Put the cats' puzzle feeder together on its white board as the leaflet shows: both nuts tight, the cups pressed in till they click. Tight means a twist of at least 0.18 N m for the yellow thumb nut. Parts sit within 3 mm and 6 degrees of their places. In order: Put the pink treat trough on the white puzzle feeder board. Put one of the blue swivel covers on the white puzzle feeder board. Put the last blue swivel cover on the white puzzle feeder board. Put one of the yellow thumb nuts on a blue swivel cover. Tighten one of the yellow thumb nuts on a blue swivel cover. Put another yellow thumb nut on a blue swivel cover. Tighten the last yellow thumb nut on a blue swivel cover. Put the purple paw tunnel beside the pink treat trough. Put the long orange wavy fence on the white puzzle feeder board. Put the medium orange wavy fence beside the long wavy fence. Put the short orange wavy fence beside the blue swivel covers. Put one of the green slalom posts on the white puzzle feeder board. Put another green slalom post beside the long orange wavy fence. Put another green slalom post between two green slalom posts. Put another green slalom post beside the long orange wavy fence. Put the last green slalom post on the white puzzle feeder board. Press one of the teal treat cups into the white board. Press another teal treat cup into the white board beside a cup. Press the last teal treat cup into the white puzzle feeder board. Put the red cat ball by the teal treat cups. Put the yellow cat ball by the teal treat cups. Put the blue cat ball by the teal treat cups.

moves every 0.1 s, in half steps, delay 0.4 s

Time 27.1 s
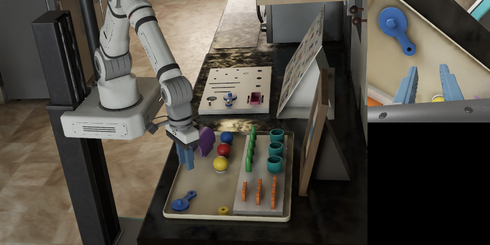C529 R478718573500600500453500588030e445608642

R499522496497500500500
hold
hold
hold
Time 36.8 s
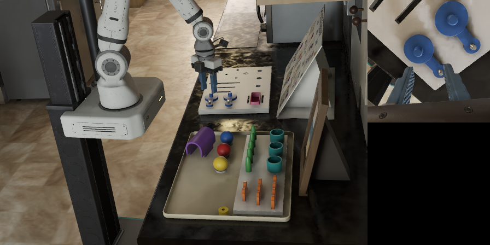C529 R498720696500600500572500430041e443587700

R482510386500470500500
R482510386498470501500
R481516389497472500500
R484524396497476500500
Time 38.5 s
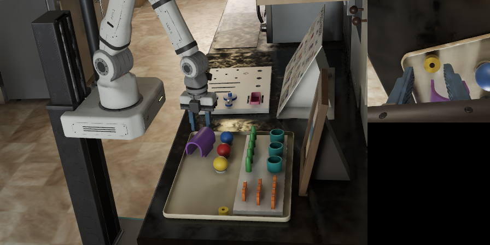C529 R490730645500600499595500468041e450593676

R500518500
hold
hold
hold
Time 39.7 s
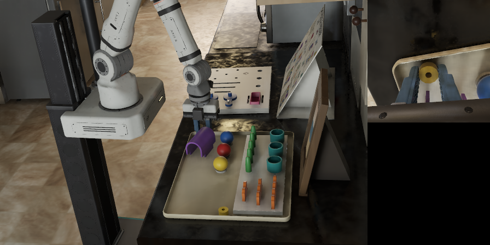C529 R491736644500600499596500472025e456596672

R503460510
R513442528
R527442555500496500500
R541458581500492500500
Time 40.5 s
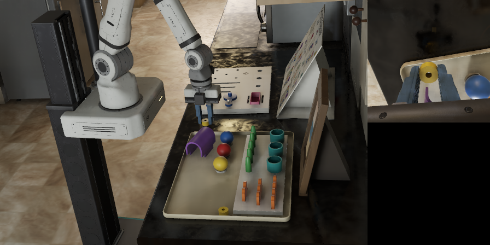C529 R494725652500600499597499474024e449591680

R553496603502492499500
R550504595502492499500
R537516572
R521524542
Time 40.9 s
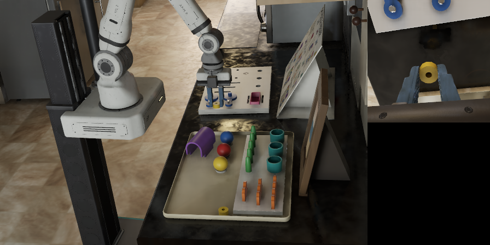C529 R506721676500600499598500481024e451590692

R509524516
R502514503
hold
hold
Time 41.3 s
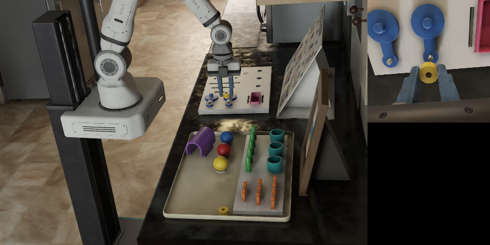C529 R514723690500600499599500485024e455591697

hold
hold
R502504499
R502508499
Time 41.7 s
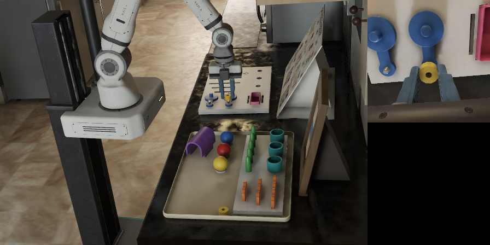C529 R514725691500600499599499484024e458593697

R502510499
R500510500
R498512501
R500512500
hold
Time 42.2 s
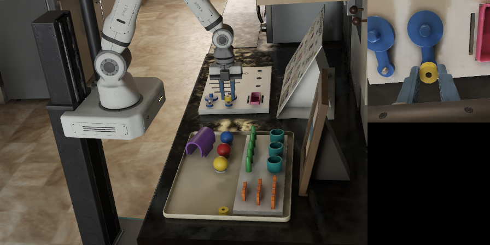C529 R515727691500600499599499484024e459593697

R500502500
hold
hold
R500502500500544500500
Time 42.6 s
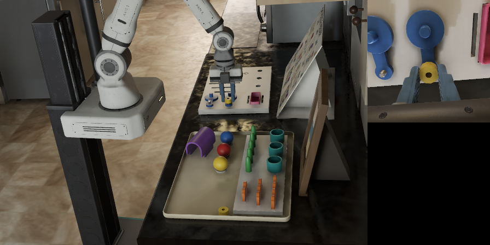C529 R514728691500600499599500484024e461594697

R500502500502588499500
R500504500502614499500
R500504500500616500500
R500502500500616500500
R500502500500616500500
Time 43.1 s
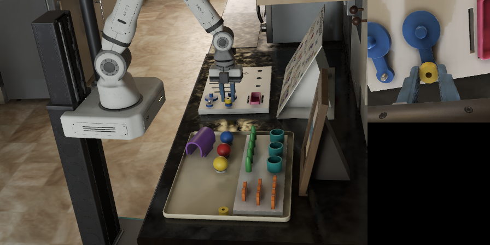C529 R514728691500600500591500458024e461594697

R500502500500616500500
R500502500499618498500
R500502500499618498500
R500502500500616500500
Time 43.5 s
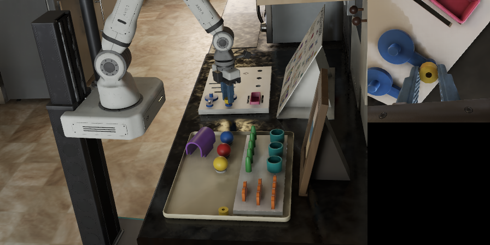C529 R514728691500600500533500405024e461594697

R500502500500616500500
R500502500500616500500
R500502500500616500500
R500502500500616500500
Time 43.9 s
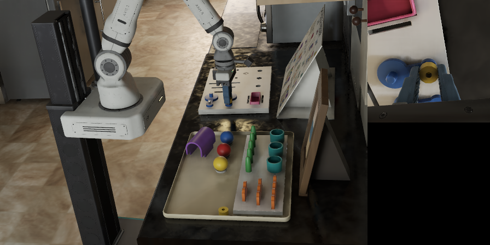C529 R514728691500600500463500407024e461594697

R500502500499618498500
R500502500500618500500
R500502500500616500500
R500502500500616500500
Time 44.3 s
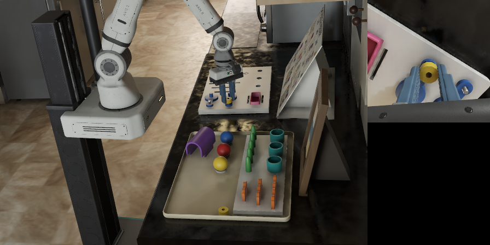C529 R514728691500600500404500471024e461594697

R500502500500616500500
R500502500500616500500
R500502500500616500500
R500502500500610500500
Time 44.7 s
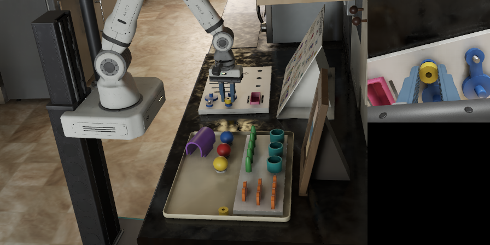C529 R514728691500600500413500549024e461594697

R500502500500572500500
R500502500500532500500
hold
hold
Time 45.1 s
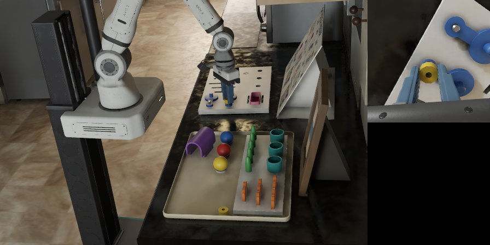C529 R514729691500600500473500596024e461594697

R500502500500494500514
R500502500500482500510
R500502500500446500500
R500502500500408500500
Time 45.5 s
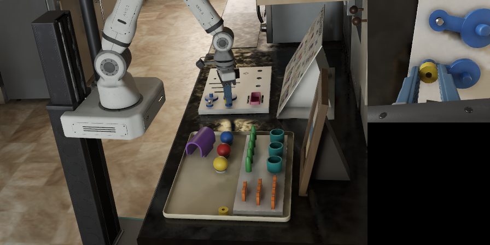C529 R514729691500600500487500599024e461594697

R500500500500388500500
R500500500500384500500
R500500500500384500500
R500500500500384500500
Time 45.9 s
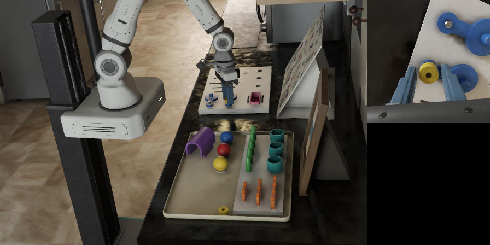C529 R514729691500600500463500593034e461594697

R500500500500384500500
R500500500500382500500
R500500500500382500500
R500498500500384500500
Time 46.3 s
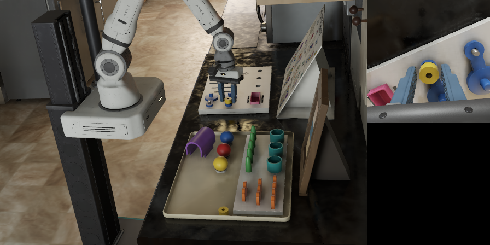C529 R514729691500600500404500527034e461594697

R500498500500384500500
R500500500500384500500
R500500500500384500500
R500500500498384501500
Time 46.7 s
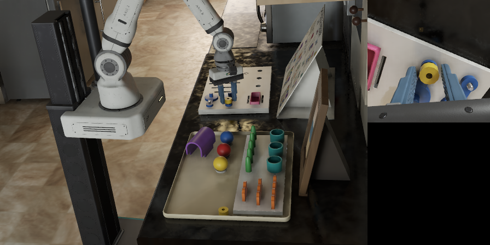C529 R515729691501600500414501448034e461594697

R500500500498384501500
R500500500500384500500
R500500500500382500500
R499500498500382500500
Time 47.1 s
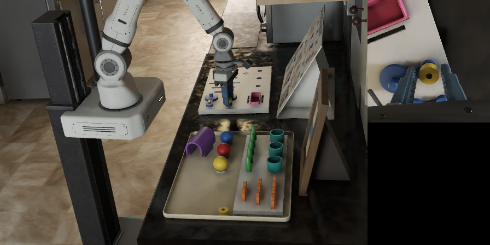C529 R515729691501600500479500402034e461594697

R498500501500384500500
R500500500500384500500
R500498500498384501500
R500498500498384501500
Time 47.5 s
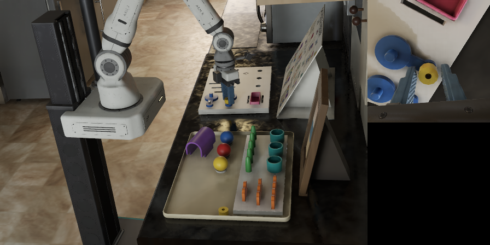C529 R515729691501600500557499418034e461594697

R500500500500384500500
R500500500500384500500
R499500498500384500500
R500500500500382500500
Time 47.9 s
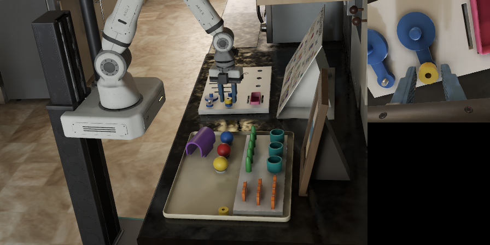C529 R515729691500600499599500484034e461594697

R500500500500382500500
R500500500500390500500
R500498500500430500500
R500498500500472500500
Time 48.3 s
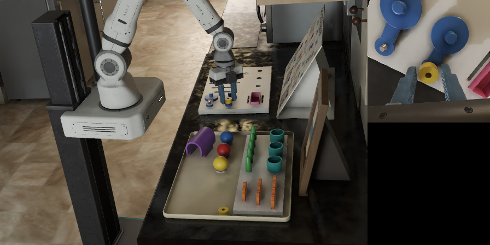C529 R515729691500600500585500553034e461594697

R500500500
hold
R498500501500500500500
R498500501500502500466
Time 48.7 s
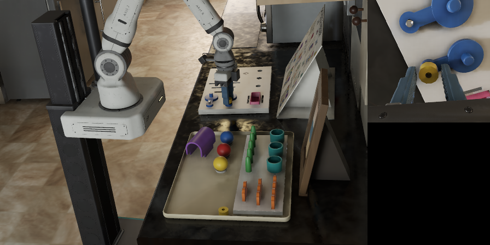C529 R515729691501600500538500592034e461594697

R500500500500506500500
R500500500500532500500
R500500500500572500500
R500500500500604500500
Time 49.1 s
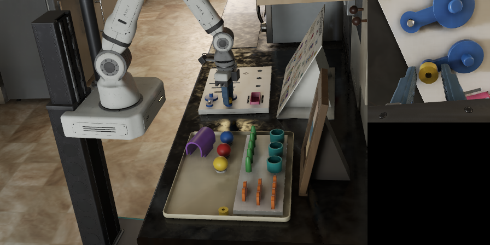C529 R514729691501600500538500592034e461594697

R500500500500616500500
R500500500500616500500
R500500500500616500500
R500500500500618500500
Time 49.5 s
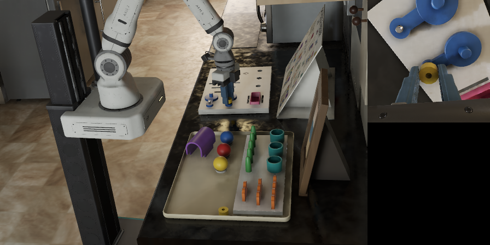C529 R514729691500600500573500568025e461594697

R500500500500618500500
R500500500500618500500
R500500500499616498500
R500500500499616498500
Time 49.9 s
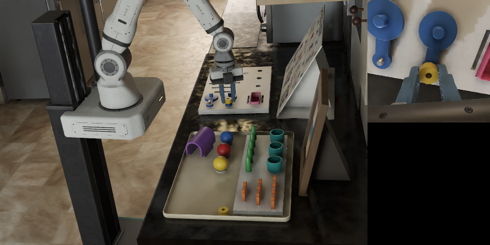C529 R514729691500600500600500493025e462594697

R500500500500618500500
R500500500500618500500
R500500500500618500500
R500500500499616498500
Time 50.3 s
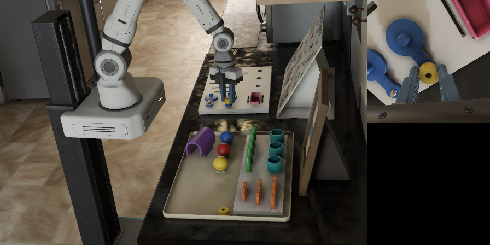C529 R514729691500600500571499430025e462594697

R500500500499616498500
R500500500500618500500
R500500500500618500500
R500500500500618500500
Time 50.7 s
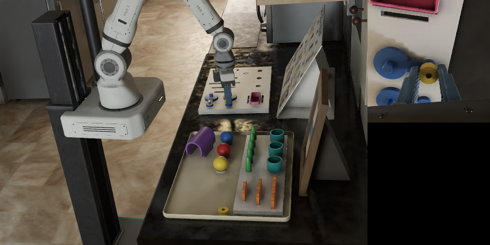C529 R514729691500600500496500400025e462594697

R500500500500616500500
R500500500499618498500
R500500500499618498500
R500500500500618500500
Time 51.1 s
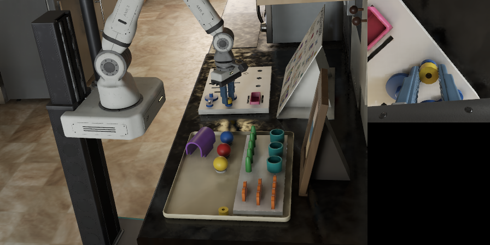C529 R514729691500600500418500442025e462594697

R500500500500616500500
R500500500500616500500
R500500500500616500500
R500500500499618498500
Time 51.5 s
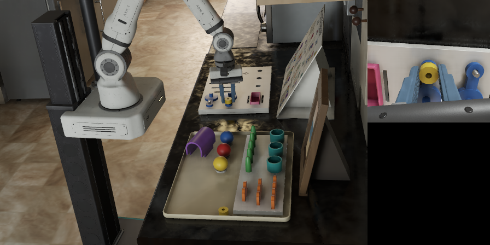C529 R514729691500600500402500520025e462594697

R500500500499618498500
R500498500500594500500
R500498500500550500500
hold
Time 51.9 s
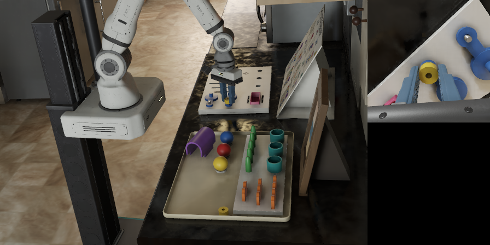C529 R514729691500600500439500579025e462594697

hold
hold
hold
hold
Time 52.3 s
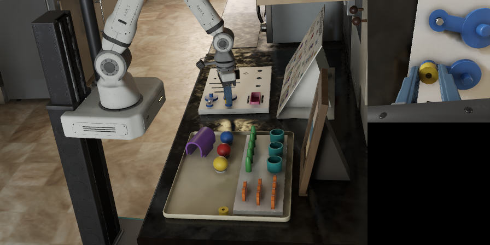C529 R514729691500600500488500599025e462594697

hold
R500496500
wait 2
R500496500499494498515
R500496500499482498509
R500498500500446500500
R500500500501408502500
R500500500500388500500
R500500500500384500500
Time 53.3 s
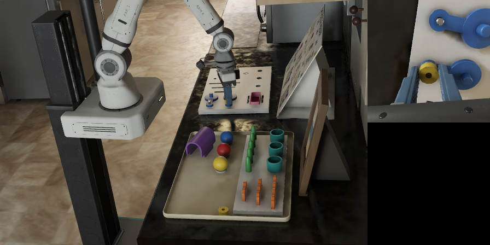C529 R515729691501600499485501599031e462594697

R497500500500384500500
R500500500500384500500
R500500500500384500500
R498500501500382500500
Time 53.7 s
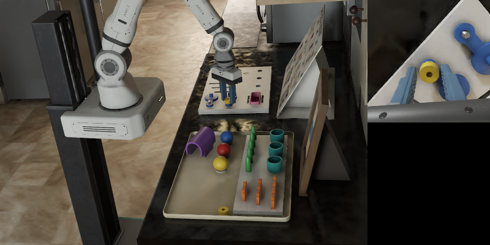C529 R515729691501600500423501564034e461594697

R500500500498382501500
R500500500498384501500
R500500500501384502500
R500500500501384502500
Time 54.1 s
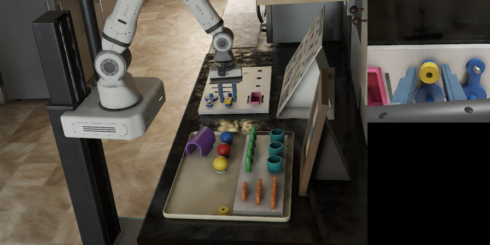C529 R514729691501600500401501488034e461594697

R499498498500384500500
R500498500500384500500
R500500500500384500500
R500500500500382500500
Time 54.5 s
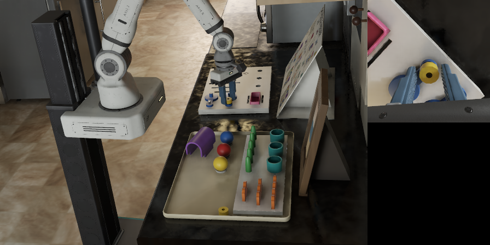C529 R514729691500600500433500426034e461594697

R500500500500382500500
R498498501500384500500
R500500500500384500500
R500500500500384500500
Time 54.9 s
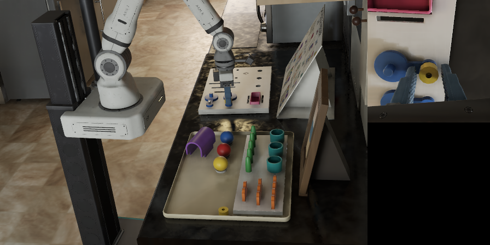C529 R515729691501600500508500400034e461594697

R500500500500384500500
R500500500500384500500
R500500500500384500500
R500500500500384500500
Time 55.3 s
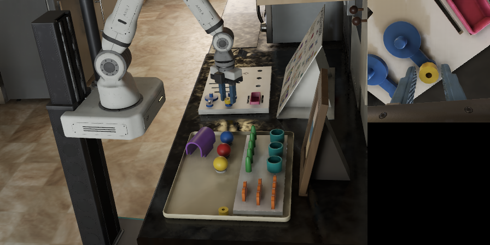C529 R514729691500600500578500438034e461594697

R500498500500382500500
R500498500499382498500
R500500500499384498500
R500500500500392500500
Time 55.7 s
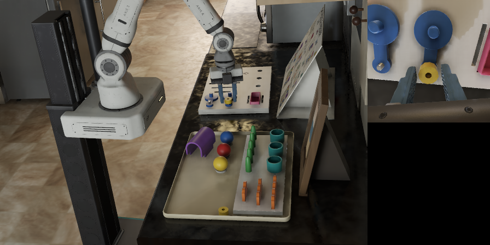C529 R514729691500600500597500524034e462594697

R500500500501428502500
R499500498500470500500
hold
hold
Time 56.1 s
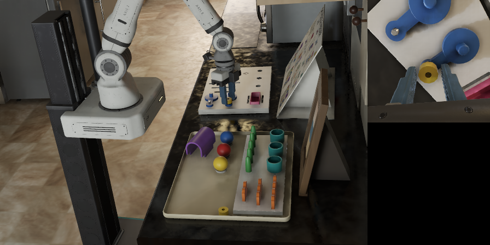C529 R515729691501600500550500586034e461594697

hold
hold
hold
R500500500
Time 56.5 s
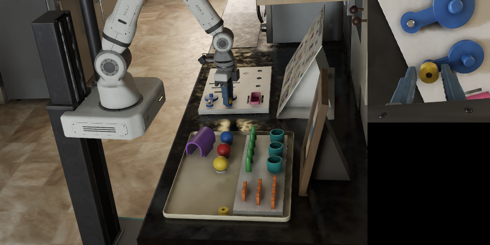C529 R514729691501600500539500592034e461594697

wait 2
R500500500500504500466
R500500500500514500500
R500500500500552500500
R500500500500590500500
R500500500500612500500
R500500500500616500500
R500500500500616500500
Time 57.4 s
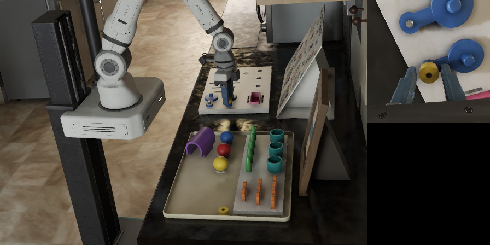C529 R515729691501600500545500589027e461594697

R500500500500618500500
R500500500500618500500
R500500500500618500500
R500500500500616500500
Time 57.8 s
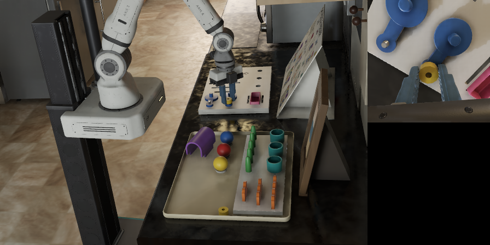C529 R514729691500600500594500533026e462594697

R501500502499616498500
R501500502499618498500
R501500502500618500500
R501500502500616500500
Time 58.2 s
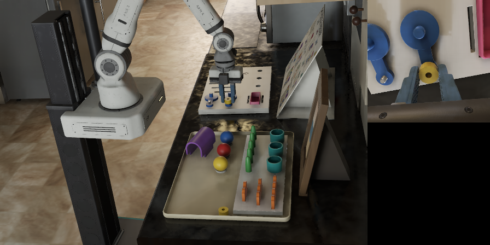C529 R514729691500600500593500463026e462594697

R502500499499616498500
R502500499499618498500
R502500499499618498500
R502500499499616498500
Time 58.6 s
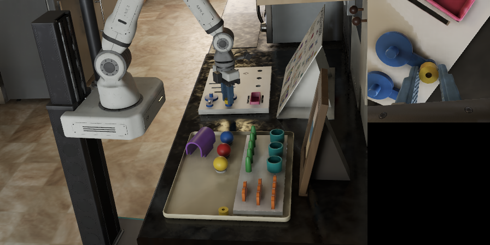C529 R514729691500600500536500407026e462594697

R502500499499616498500
R502500499499618498500
R502500499500618500500
R502500499500616500500
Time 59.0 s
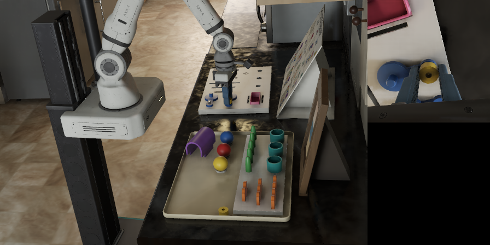C529 R514729691500600500456500410026e462594697

R502500499499616498500
R502500499499618498500
R500500497500618500500
R499500498500616500500
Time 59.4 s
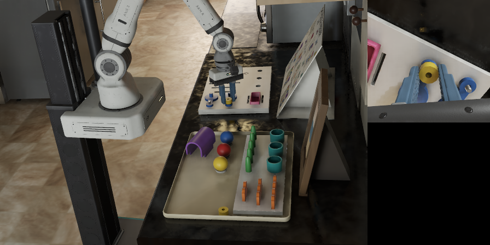C529 R514729691500600500402500480026e462594697

R499500498500616500500
R499500498500618500500
R499500498500610500500
R499500498500572500500
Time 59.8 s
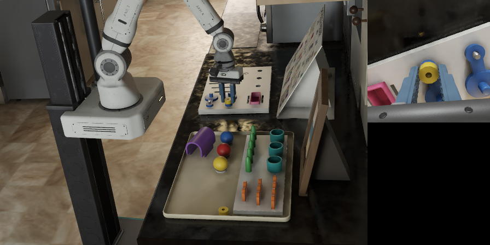C529 R514729691500600500418500558026e462594697

hold
hold
hold
R500500500500494500515
